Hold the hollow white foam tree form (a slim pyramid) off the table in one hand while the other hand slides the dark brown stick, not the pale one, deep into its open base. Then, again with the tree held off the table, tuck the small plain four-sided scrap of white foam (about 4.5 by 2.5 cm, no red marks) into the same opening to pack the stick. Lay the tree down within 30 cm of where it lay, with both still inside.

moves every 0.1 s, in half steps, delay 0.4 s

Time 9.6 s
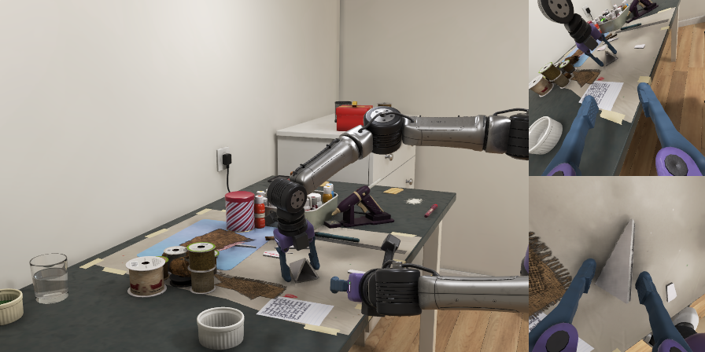C512 R524632579516595528591474533061e576550605 L544610506483536592598516512060e626576423

R502504498500500500493
hold
hold
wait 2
R502502500500500498496
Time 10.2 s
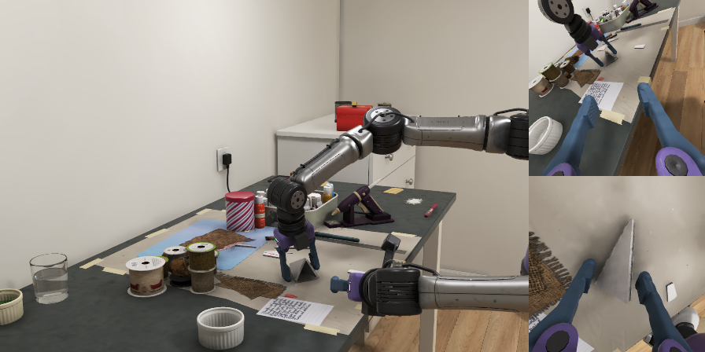C512 R524632579516595528591475533061e576550605 L545610506483536592598516512060e626576423

hold
hold
hold
R500502500500500500497
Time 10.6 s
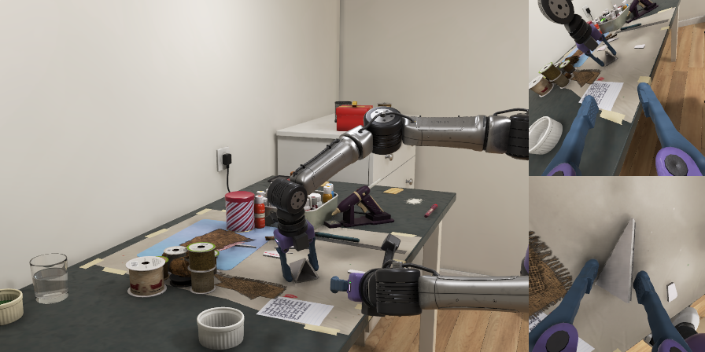C512 R524632579516595528591474533051e576550605 L545610506483536592598516512060e626576423

hold
R500502500500500500496
hold
R500502500500500500496
R500500500500500500509
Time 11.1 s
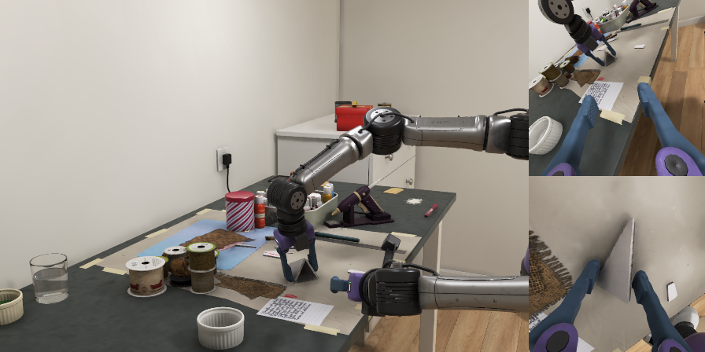C512 R524632579517595528591474533049e576550605 L545610506483536592598516512060e626576423

R500500500500500500510
hold
R498504500500500502492
hold
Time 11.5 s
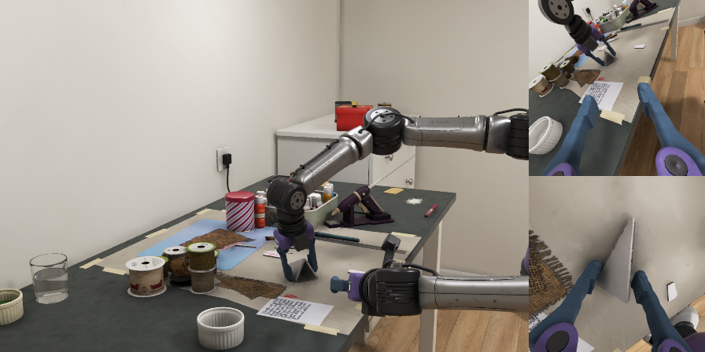C512 R524632579517595528591474533047e576550605 L545610506483536592598516512060e626576423

hold
hold
R500502500500500498497
hold
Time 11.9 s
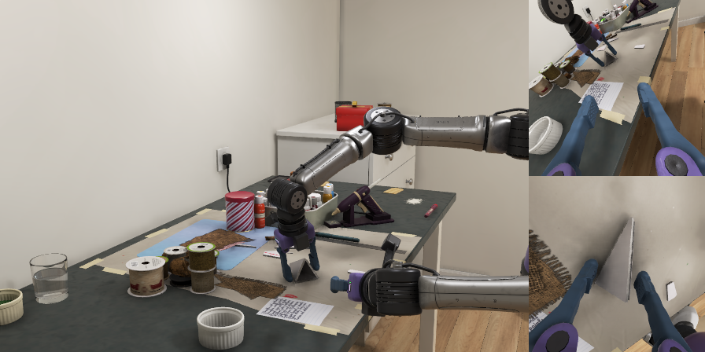C512 R524632579517595528591474533056e576550605 L545610506483536592598516512060e626576423

hold
R500496500
R500490500
R500470500
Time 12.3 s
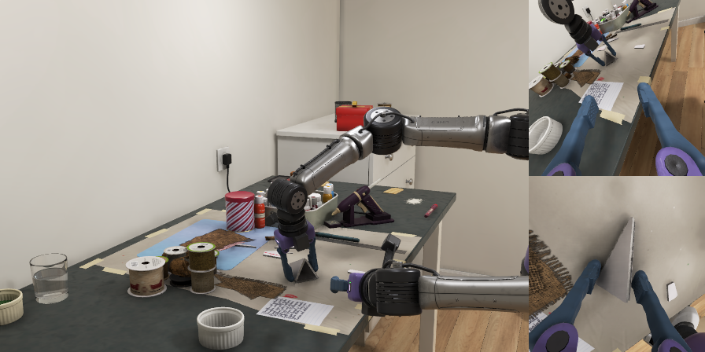C512 R524632579517595528591474533048e576550605 L545610506483536592598516512060e626576423

R500452500500496500500
R501444496500486498500
R504448491501474494500
R505464487500460492500
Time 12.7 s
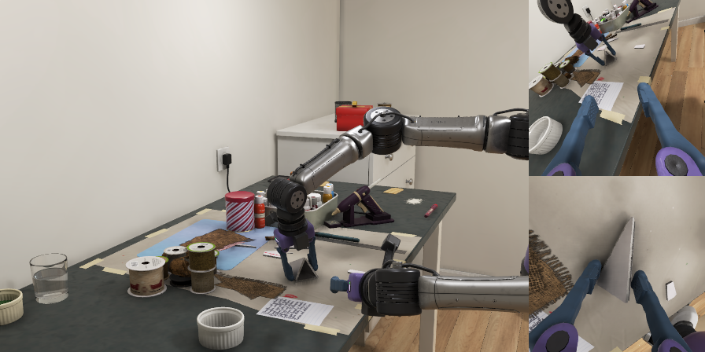C512 R524631579517594528591474533047e576550605 L545610506483536592598516512060e626576423

R507480484500452490500e498482490
R507488484500448490500
R507490482500448490500
R505488483500450490500
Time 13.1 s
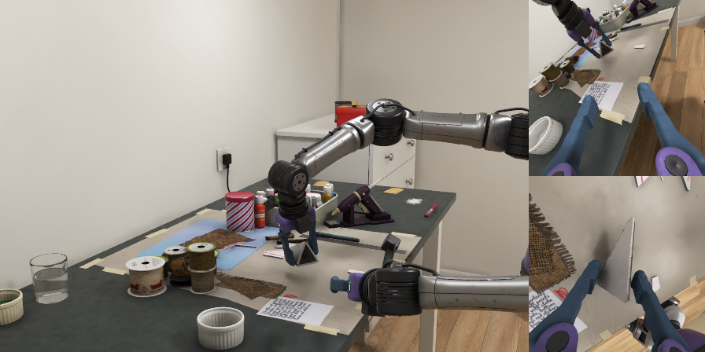C512 R525620578516594530586472543047e577545607 L545610506483536592598516512060e626576423

R507488482500448490500
R507490484500448490500
R507490484500448490500e502484498
R507490482500448490500
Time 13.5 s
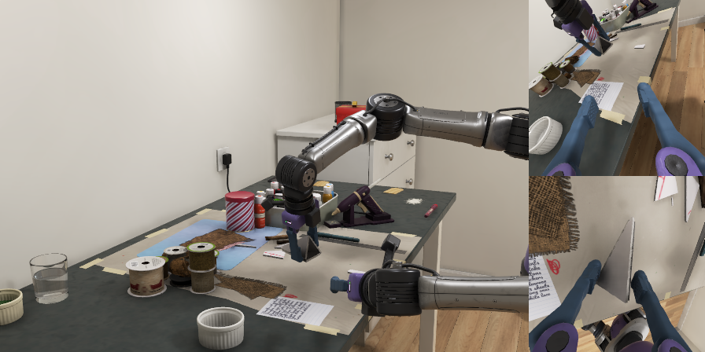C512 R526617574511593535561467572047e577542606 L545610506483536592598516512060e626576423

R507488482500450490500
R507490482500450490500
R507490482500448490500
R508494478500448490500
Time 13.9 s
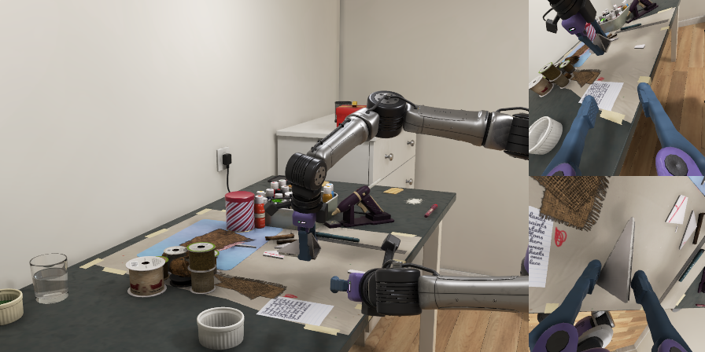C512 R528614570504593537526463589047e577539606 L545610506483536592598516512060e626576423

R509498474500450490500
R512504467500450490500e498496492
R513508465500448490500e498494490
R513508465500446490500e498496492
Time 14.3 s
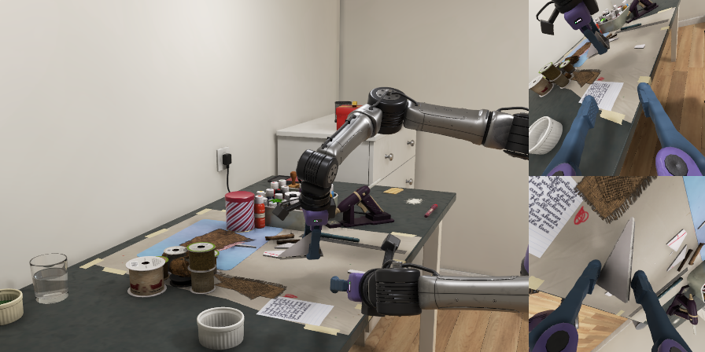C512 R529612566496593537486463592047e578538607 L545610506483536592598516512060e626576423

R513508463498448490500e498498492
R513508463498448490500
R513506465500450490500
R513508465500450490500
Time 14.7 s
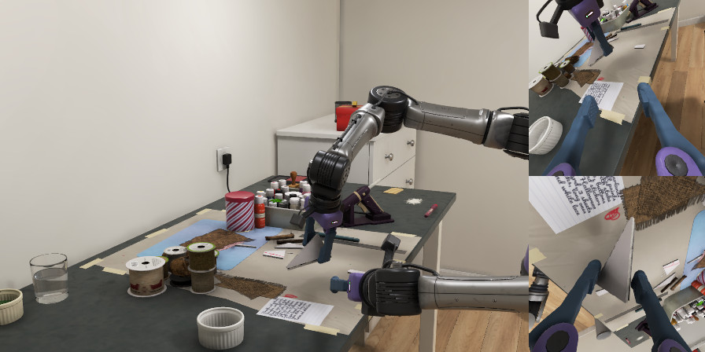C512 R532613560489593534449465578047e578537605 L545610506483536592598516512060e626576423

R513508465500448490500
R513508465500446490500
R513506463498446490500e498498490
R513506465498450490500
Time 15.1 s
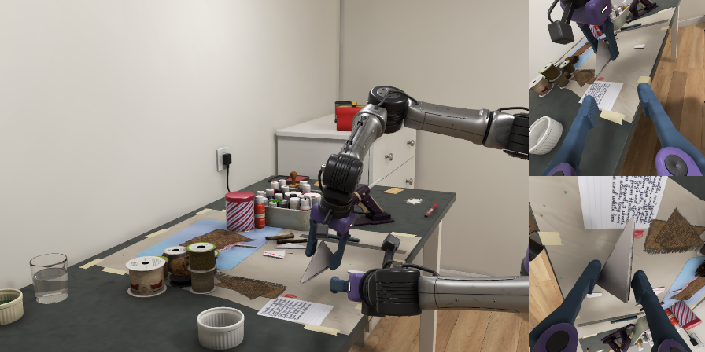C512 R534614552484595529420471552047e577537604 L545610506483536592598516512060e626576423

R512506467500454490500
R509506476500466492500
R505504487499480496500
R503502493
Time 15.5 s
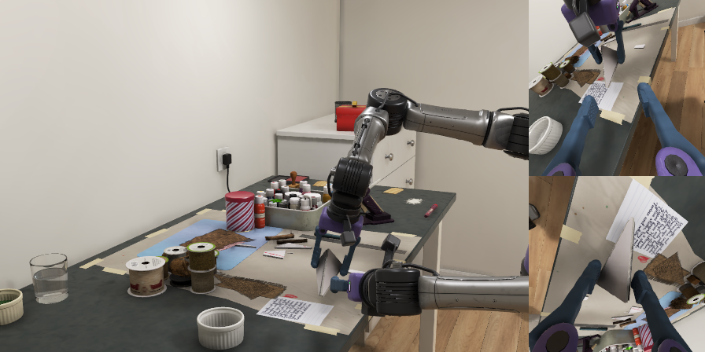C512 R537616543482596521404478515047e577538602 L545610506483536592598516512060e626576423

R500500498500498500500
hold
hold
L497506517500500500497
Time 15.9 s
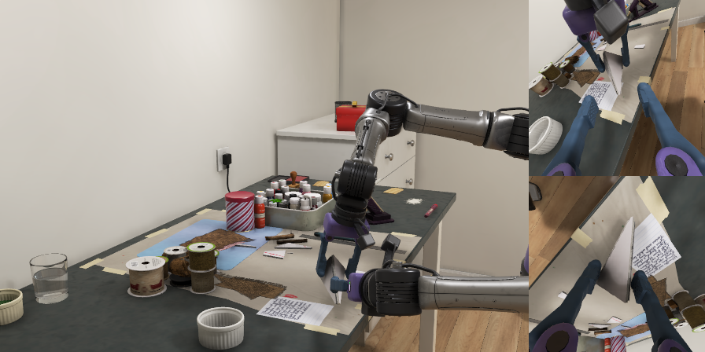C512 R539617538482597516402484489047e576539600 L545610506483536592598516512060e626576423

L493512536500500502492
L489520557
L488526572500500502497
L490526569
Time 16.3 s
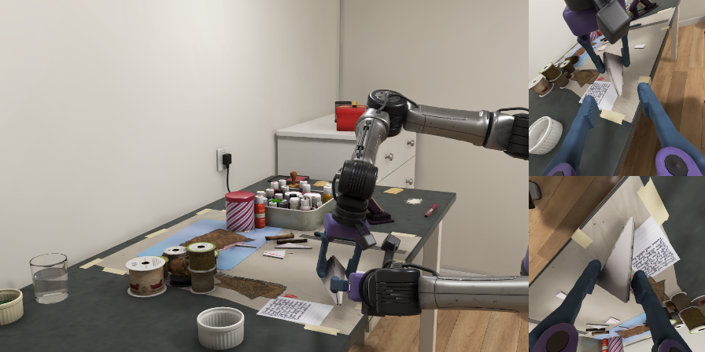C512 R539617538482597516402484488047e576539600 L544611507483536592598516512060e625576424

L490522559
L491518547
L493514538
L493510528
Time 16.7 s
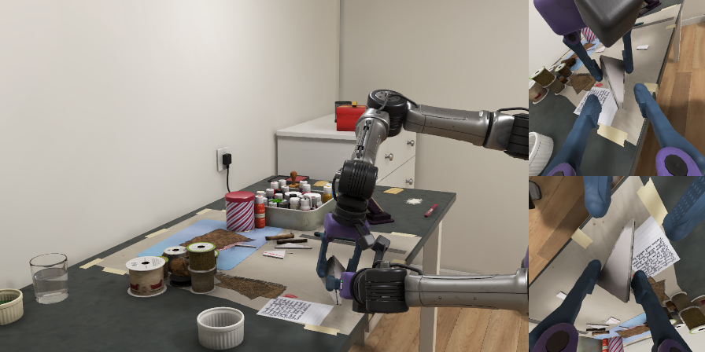C512 R539617538482597516402484488047e576539600 L542616521483535592598517512051e622580436

L496508519
hold
hold
L500500500
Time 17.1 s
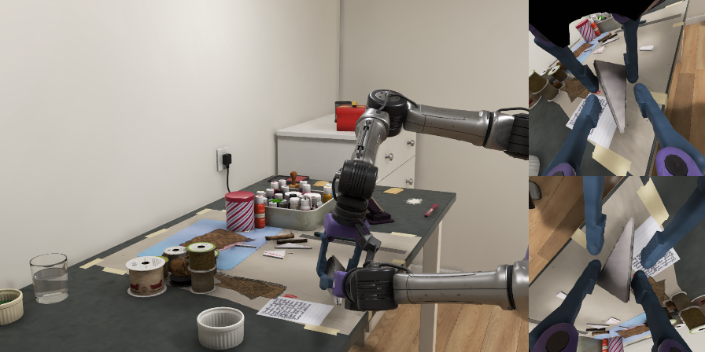C512 R539617538482597516402484488047e576539600 L540619530483535592598517512051e620581444

L500500500498500502482
hold
L500500500500500500500
hold
hold
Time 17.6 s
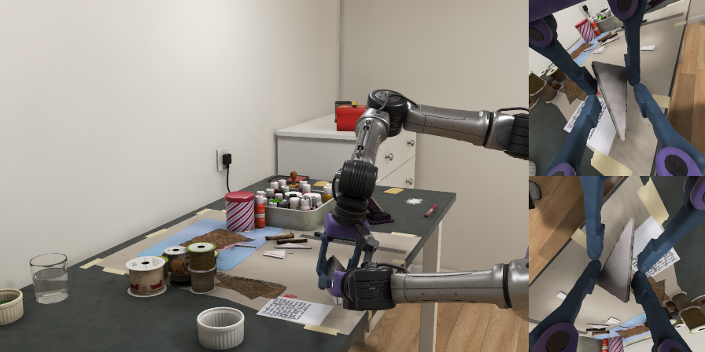C512 R539617538482597516402484488047e576539600 L540620531483535592598517512051e620582447

L500500500500500500497
hold
hold
hold
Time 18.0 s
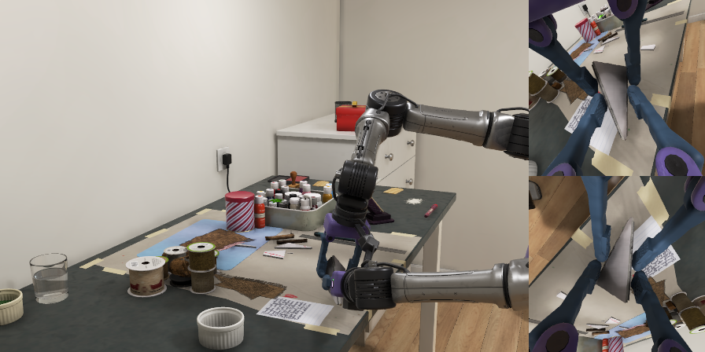C512 R539617538482597516402484488047e576539600 L540620531482535592598518512033e620581447

hold
hold
R499492516 L500500500500500500516
R497484535500502500500
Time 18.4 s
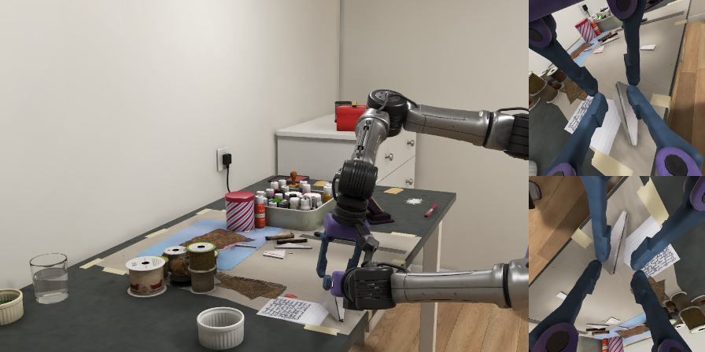C512 R539617538482597516402484488046e576539600 L540620531482535592598518512030e620581447

R493480567496510501500 L500504502494500501500
R492482591491518504500 L501510506488500502500
R491490606487530505500e541502600 L502516510480498502500
R489502608483540506500e549508598 L502520512472498504500
R488508611481546508500e557518599 L502522512470498504500
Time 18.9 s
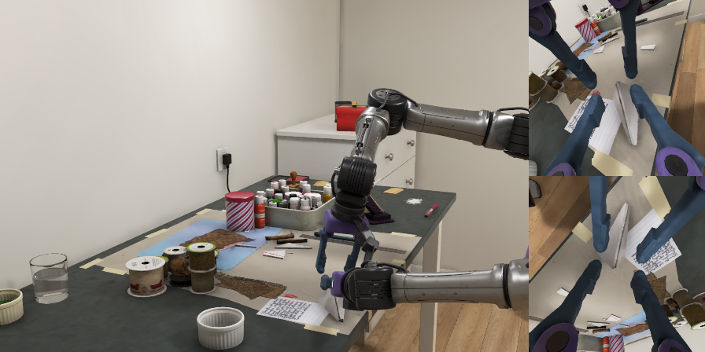C512 R539615542482597516402484489046e577538604 L540620531482535592598518512045e620581447

R488510611479546508500e561522592 L502522512470498504500
R490510610479546506500e566520583 L502516510476498505500
R488510613481546506500 L499512504484498503500
R486508613481548508500 L500506502
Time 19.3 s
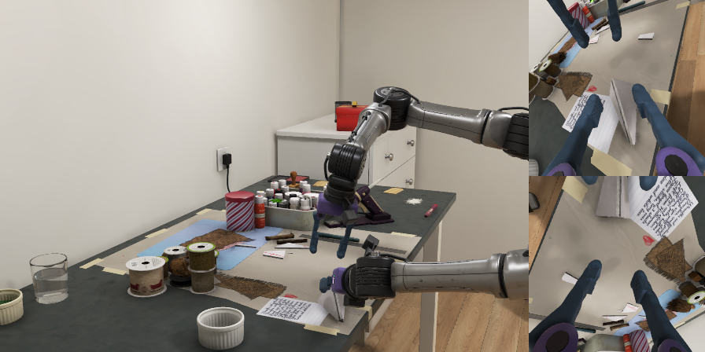C512 R537613563482598510403480512046e586539625 L540623533481548586597521510046e618577447

R487510615481548508500
R489508615479546508500
R488508613479546508500
R488510611481546508500
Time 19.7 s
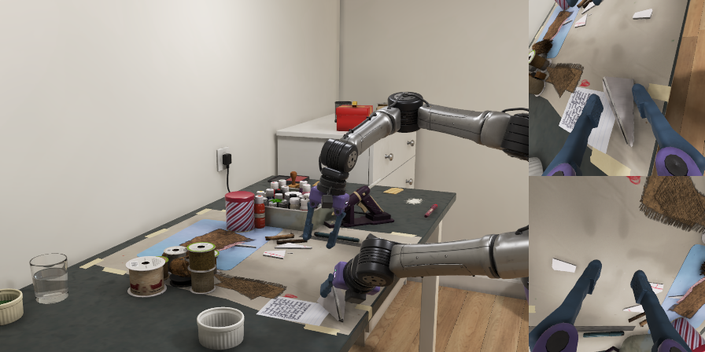C512 R535615588478598502415480548046e600544644 L541627535478562576596526507046e616571449

R488510611481546508500
R490508610481546508500
R490506604481542506500
R492506579487532505500
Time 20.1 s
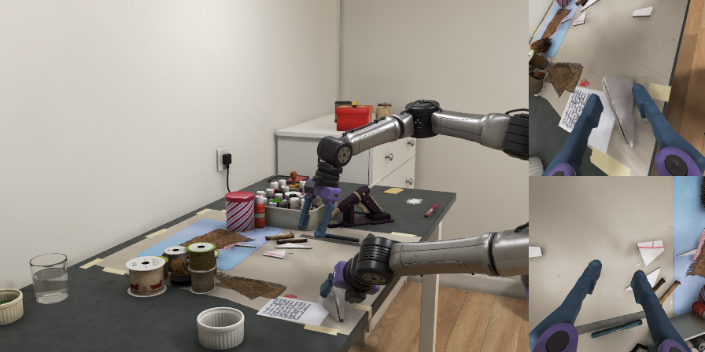C512 R532617613472596495439486578046e616550655 L541627535478562575596526507046e616571449

R494504550493520504500
R497502523496510503500
hold
hold
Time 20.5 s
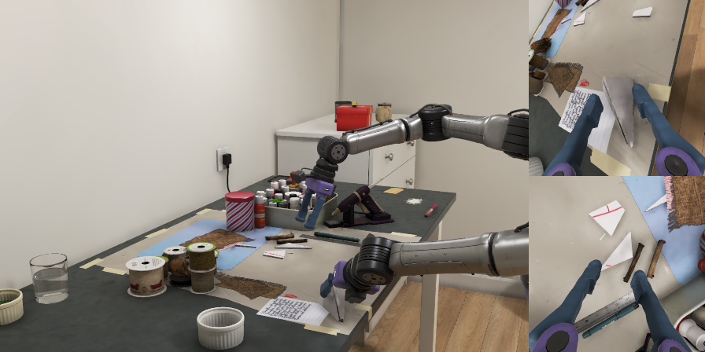C512 R530619637464593492470497595046e626553660 L541627535478562575596526507046e616571449

hold
hold
hold
hold
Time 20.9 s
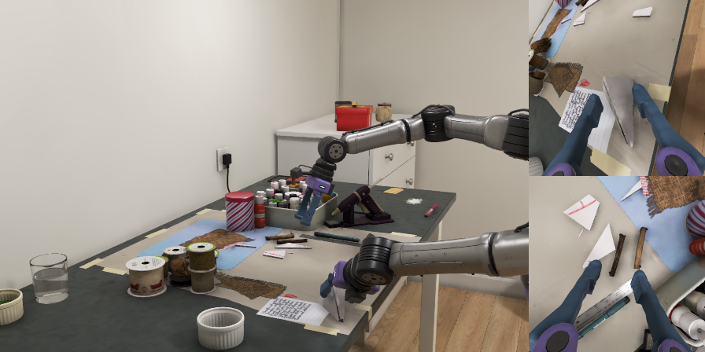C512 R529620644462592492480500598046e628554661 L541627535478562575596526507046e616571450

hold
R500500498 L500504500500498500500
L500508500500496500500
L500510498
L500510498
L500512500
L500512500
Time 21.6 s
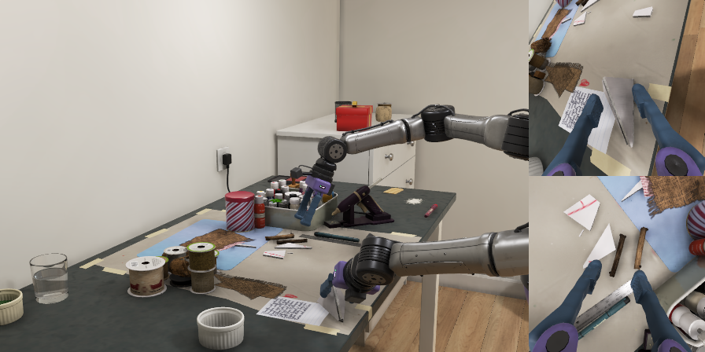C512 R529620644462592492479500598046e627554661 L541627535477562575596526508046e616571449

L500512500
L500510500
L500510500
L500514500
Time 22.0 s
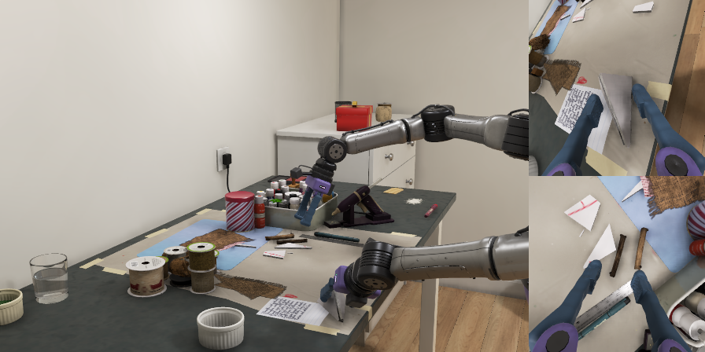C512 R529620644462592492479500598046e627554661 L541630535477562575596526509046e616572450

L500500500
hold
hold
hold
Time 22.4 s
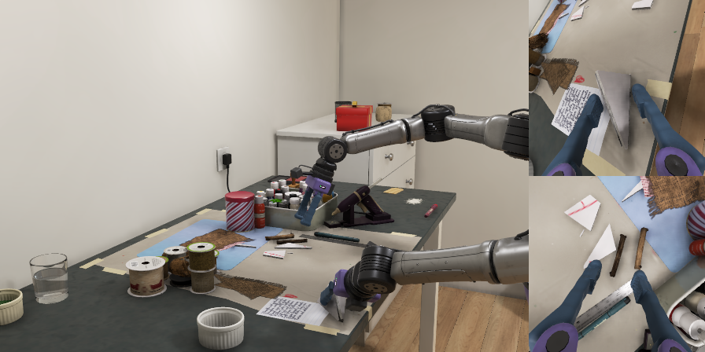C512 R529620644462592492479500598046e627553661 L541631535477562575596526509046e617574450

hold
hold
L500504500500498500491
L500506500498498500487
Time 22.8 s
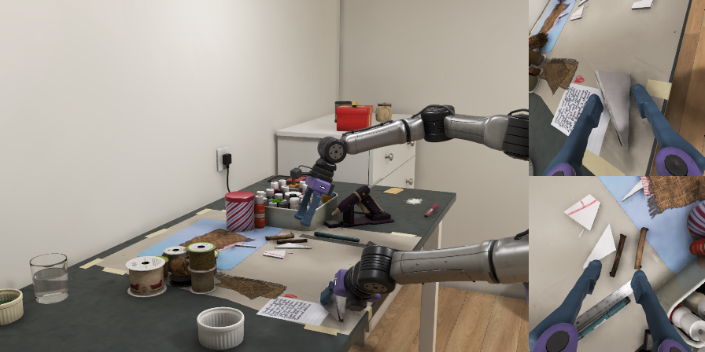C512 R529620644462592492479500598046e627554661 L541631535477562575596526509046e617573450

hold
L498506500
hold
hold
hold
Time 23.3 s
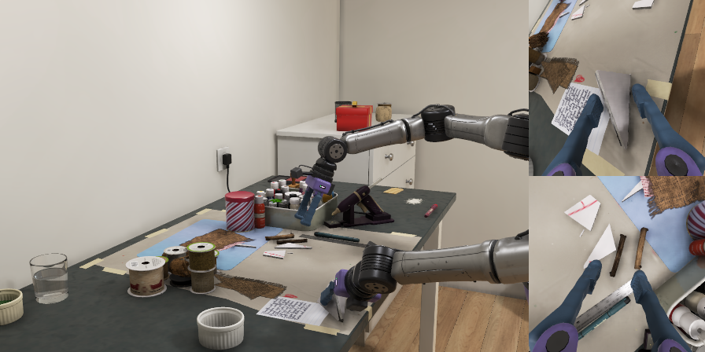C512 R529620644462592492479500598046e627554661 L541631535476562575596526510045e617573450

hold
L500500500
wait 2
R496510499500502500492 L500498500
R492524500500502500478 L500492500
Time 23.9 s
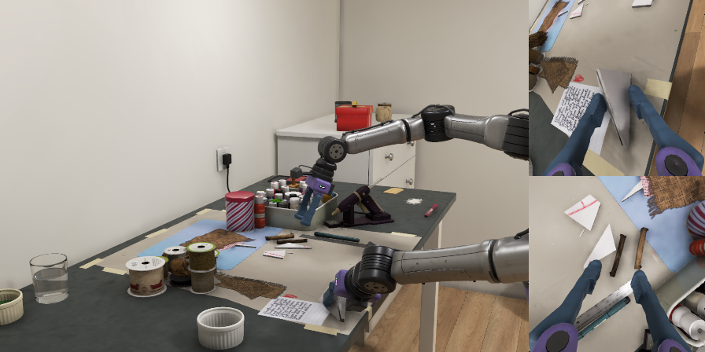C512 R529620644462592492479500598046e627554661 L541632535476563574596526509034e617573450

R487542498500502500500 L498476500502500502500
R485552499500504500500 L498460500506498501500
R489548498 L493448497518494500500
R496536499 L489446496531490500500
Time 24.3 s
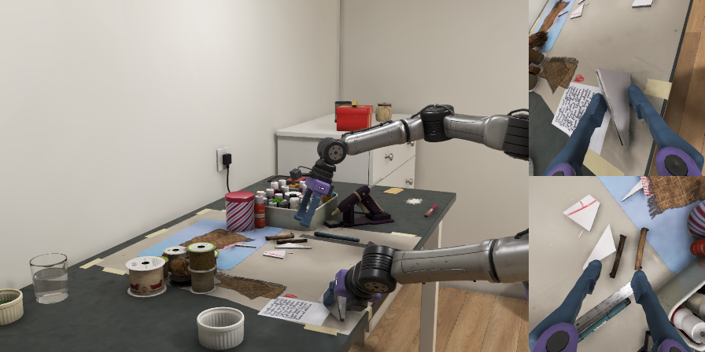C512 R528622644462592492480500598046e627553660 L541631535476563574596526509033e617573450

R500524500 L487452495539488500500
R500516500500500500496 L484456493543484501500
R500508500 L482460491547482501500
L482460491549484500500
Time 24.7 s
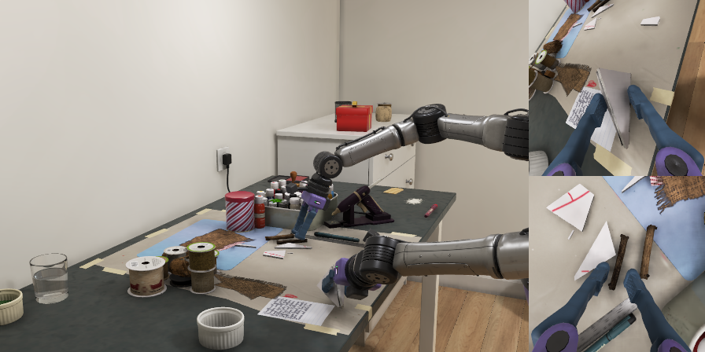C512 R526632644462592493482500598024e622553658 L540622535473555579596525515033e617571446

L483466485549484502500
L485474477549482502500
L489484467547482501500
L492490461547484501500
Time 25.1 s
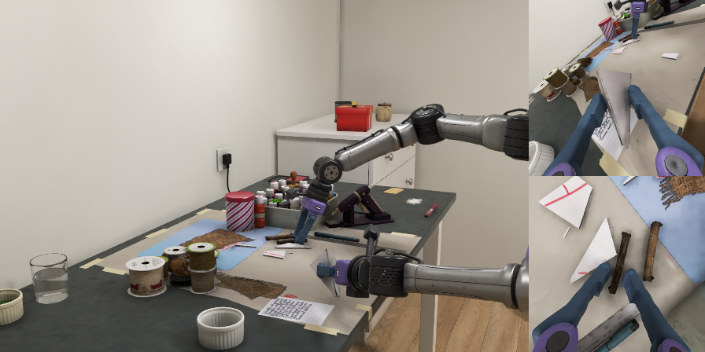C512 R526635643462592493482500598020e620554658 L536612533463527589593517533033e621582440

L493496456549484502500
L495498454547482503500
L495498456545484501500
L494498458541486502500
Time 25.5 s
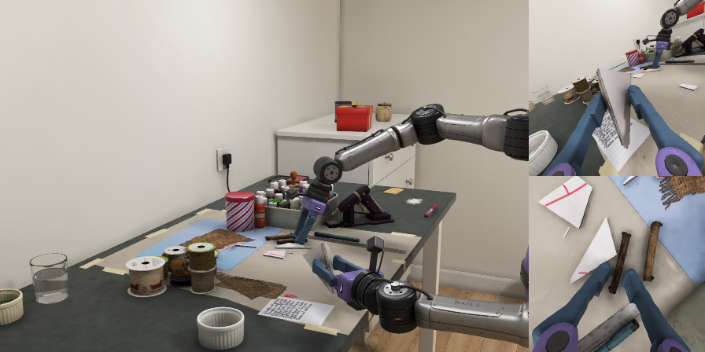C512 R526635643462592493482500598020e620554658 L533607527451494587587503549033e630599442

L496498470531488502500
R500500500500500500490 L498500482520492500500
R500500500500500500490
R500500500500500500490
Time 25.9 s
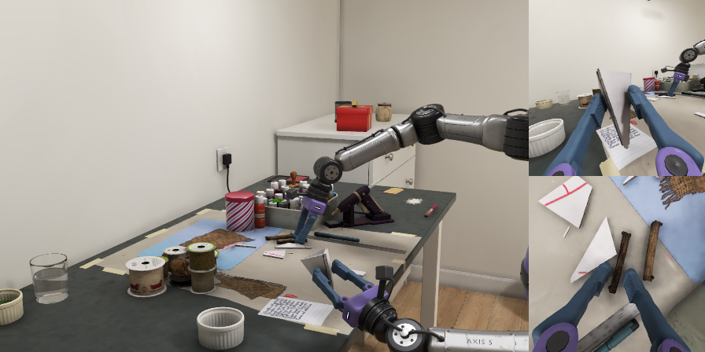C512 R526635644462592493482500598020e620554658 L532606517442465573581485557033e638611451

hold
L500500500500500500500
hold
hold
